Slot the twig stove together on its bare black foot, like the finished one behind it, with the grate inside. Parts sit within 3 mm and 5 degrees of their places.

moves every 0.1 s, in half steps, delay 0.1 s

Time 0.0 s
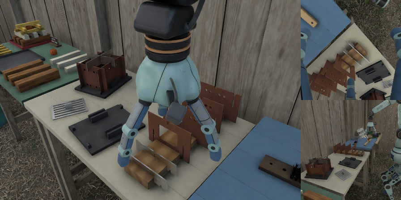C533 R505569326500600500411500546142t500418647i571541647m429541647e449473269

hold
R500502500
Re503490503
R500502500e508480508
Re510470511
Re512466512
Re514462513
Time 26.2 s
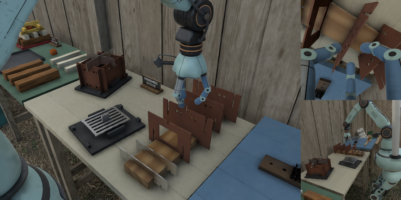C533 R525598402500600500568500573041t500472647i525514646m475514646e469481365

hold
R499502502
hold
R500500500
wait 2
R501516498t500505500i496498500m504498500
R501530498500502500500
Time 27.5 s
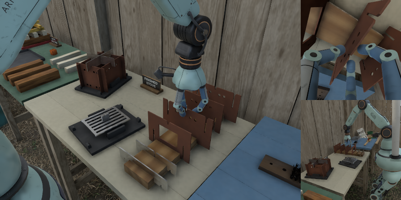C533 R525609401500600500569500572025t500481647i518511646m482511646e473486368

R498504499t500505500i496498500m504498500
R500500500t500505500i496497500m504498500
Rt500505500i496497500m504498500
Rt500505500i496497500m504497500
Rt500505500i496498500m504497500
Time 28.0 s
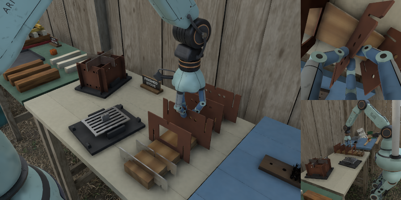C533 R525609401500600500569500572011t500489647i513507647m487508647e473486368

Rt500505500i495498500m504497500
Rt500500499i499500500m504497500
Rt500500499m505497499
Ri501500499m506496499
Rm506496499
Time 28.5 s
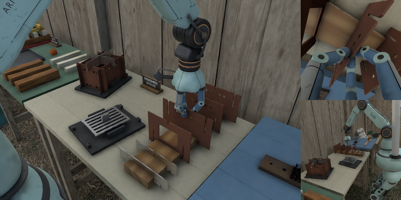C533 R525609401500600500569500572007t500489647i511507647m492506647e473486368

Rt500503499i497497499m503497498
Rt500509496i489493495m509493493
Rt500515492i483490490m516490488
Rt500516491i483490489m517489487
Rt500516491i484490489
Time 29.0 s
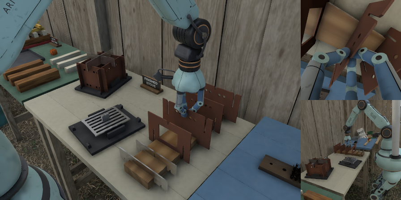C533 R525609401500600500569500572000t500491646i506504645m495504646e473486368

hold
Rm516489488
hold
R500496500
R500486500
R500474500
R500466500
R500460500500498500500
R500448500500494500500
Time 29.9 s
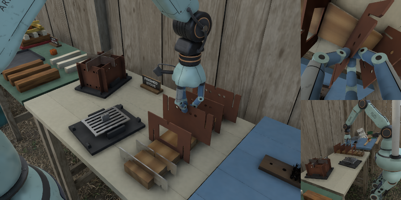C533 R525604401500600500569500572000t500491646i506505645m495504646e472484367

R500434500500488500500
R495418502500480500500
R484404506497472501500
R467404512497466501500
R448416519500462500500
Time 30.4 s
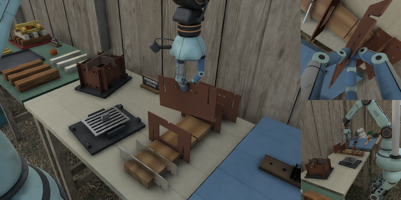C533 R521581402500600499551501586000t500491646i506504645m495504646e460474361

R431436525500458500500
R415454531497454501500
R407474534497452501500
R404488535497450501500
R404496535497450501500
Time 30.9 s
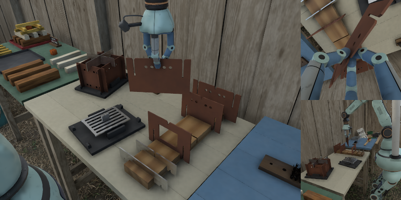C533 R498570411501600498510502600000t500491646i506504645m495504646e445466357

R402498536499450502500
R402498536499452502500
R402496536499452502500
R403500534499456502500
R403504534499458502500
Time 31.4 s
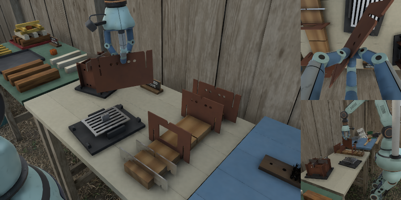C533 R471571420502600497465503593000t500491646i506504645m495504646e436464356

R405516533499460502500
R412534532499466502500
R425558527499472502500
R444574519499478502500
R467582512499488502500
